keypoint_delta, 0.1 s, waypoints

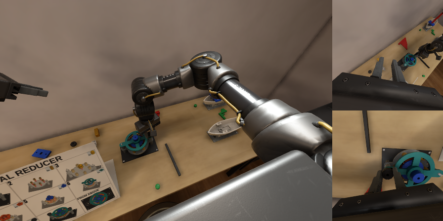R -85 597 363, 0 100 0, -80 0 -60, 29. L -429 294 345, 32 77 56, 87 0 -49, 23. Base. Camera 708, 0 75 66, 100 0 0

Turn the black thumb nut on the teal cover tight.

R500500500477499483523499518 L500500500 B500500500
